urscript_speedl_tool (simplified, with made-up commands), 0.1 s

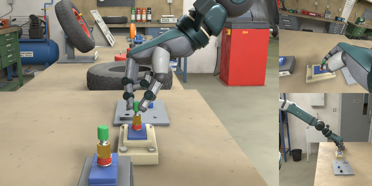R -5 157 511, -25 88 -41, -86 -1 51, 0, tips 15 36 124, 16 57 125, 7 44 66. Camera 240, 0 26 96, 100 1 0

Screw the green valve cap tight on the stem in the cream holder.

speedl(in_tool([-0.007, -0.001, -0.002, 0.00, 0.04, 0.00]), a=5)
rq_move(254)
set_thumb([0.000, 0.000, 0.000])
set_index([0.000, 0.000, 0.000])
set_middle([0.001, 0.001, -0.023])
